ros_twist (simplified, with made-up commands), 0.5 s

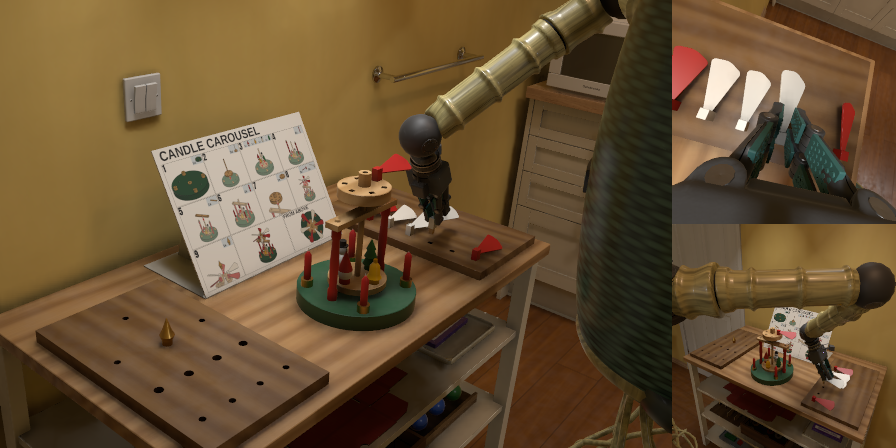R 545 -627 96, -10 -48 -87, -97 22 -1, 13. Base. Camera 143 893 752, 36 -84 -41, -91 -41 6

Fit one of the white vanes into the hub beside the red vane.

twist: {linear: {x: 0.028, y: 0.029, z: 0.230}, angular: {x: -0.01, y: 0.02, z: 0.52}}
gripper: {position: 0.000}
cmd_vel: {linear: {x: 0.000, y: 0.000}, angular: {z: 0.000}}
